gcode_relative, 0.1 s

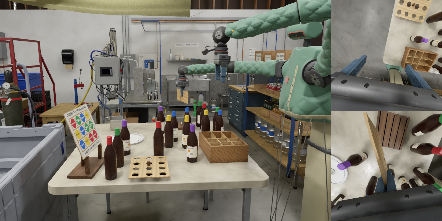R 813 -536 328, 1 0 -100, -94 -34 0, 4. L 726 416 546, 0 0 -100, 0 -100 0, 110. Base. Camera 1053 1752 667, -4 -98 -20, -100 4 -1

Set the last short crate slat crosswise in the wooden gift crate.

T1 G91 G1 X-11.6 Y25.6 Z0.9 A-0.1 B0.4 C4.4 S0.0
